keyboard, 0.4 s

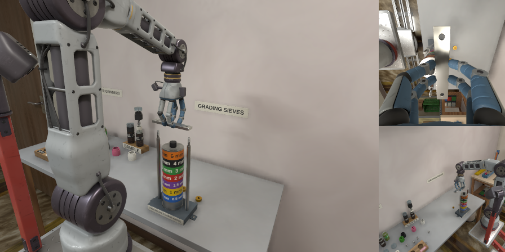R -58 246 766, -1 100 0, 49 0 87, 23, tips 19 -18 146, 18 20 146, -18 20 146, -18 -19 146. Base. Camera 599, 1 32 95, 100 -3 0

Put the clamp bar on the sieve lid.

> d8 f4 s40 x15
